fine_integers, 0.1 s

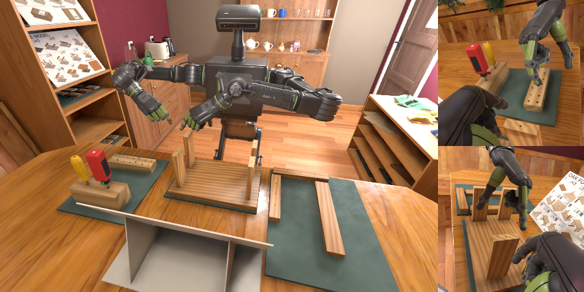R 337 -246 1001, -28 32 -90, 59 80 10, 46, tips 15 5 121, 15 88 123, 6 43 74, -10 40 66, -22 39 59. L 369 -97 1005, -27 -32 -91, -61 78 -9, 72, tips 15 12 123, 15 -105 124, 6 -44 77, -10 -40 71, -22 -39 64. Base. Camera 1055 164 1397, -81 -20 -56, -24 97 0
33669,-24581,100137,-8356,-26178,-3196,4584,1534,504,12113,1472,8845,12282,647,4330,7448,-1018,4020,6577,-2167,3945,5945,36882,-9714,100477,8718,-26142,3128,7213,1511,1225,12299,1529,-10548,12378,620,-4429,7659,-1035,-3968,7088,-2165,-3908,6353,0,0,0

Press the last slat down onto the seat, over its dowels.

33627,-24358,100118,-8357,-26180,-3196,4559,1525,482,12109,1524,8919,12276,568,4380,7389,-1022,4012,6569,-2094,3952,5890,36890,-9724,100472,8716,-26141,3129,6678,1511,725,12399,1529,-10048,12478,632,-4398,7389,-1035,-4068,6588,-2118,-3865,5991,-11,-3,-2
